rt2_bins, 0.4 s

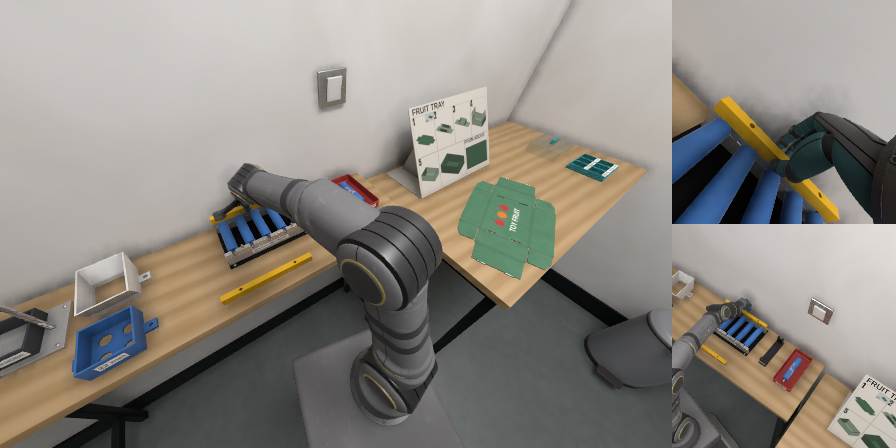R 539 207 56, 21 3 -98, 95 23 22, 8, tips 12 28 104, 18 48 105, 0 49 105. Camera 14 131 479, 64 -24 -73, -35 -94 0

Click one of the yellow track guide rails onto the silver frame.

0 127 128 121 128 128 128 255 128 129 126 128 127 127 128 127 127
